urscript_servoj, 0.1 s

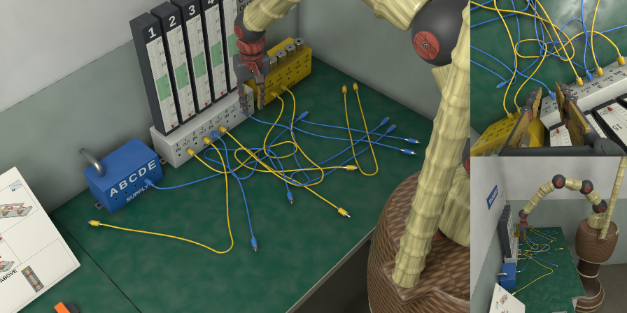R joints -17 42 27 70 -1 37 23, 697 204 118, 5 0 -100, 8 100 0, 32. Torso joints 330. Base. Camera -404 604 1186, 64 -19 -74, -35 -93 -6
servoj([-0.3023, 0.7415, 0.4662, 1.2252, -0.0252, 0.6500, 0.4027])
rq_move(193)
set_torso([0.330])
set_base([0.000, 0.000, 0.0000])

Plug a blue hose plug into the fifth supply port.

servoj([-0.2541, 0.7215, 0.4778, 1.2466, -0.0450, 0.6437, 0.6494])
